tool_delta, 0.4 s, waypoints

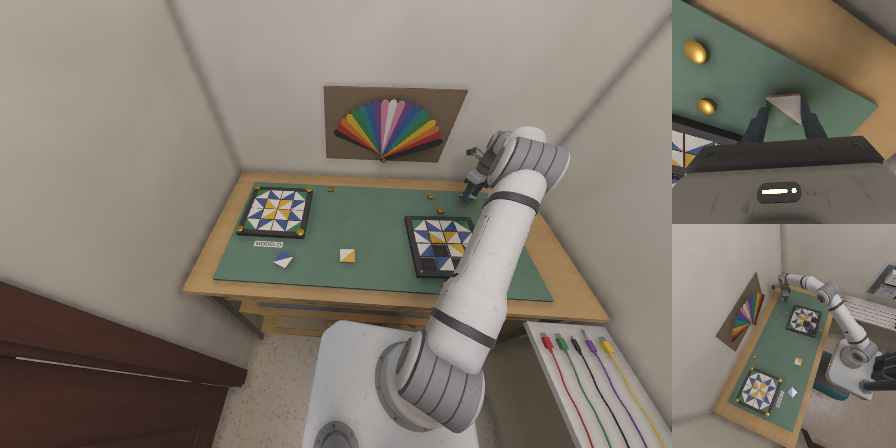R 526 621 636, 0 100 0, 89 0 45, 47. Base. Camera 672, 0 78 62, 100 0 0

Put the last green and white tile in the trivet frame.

R471436477500500511490 B500500500
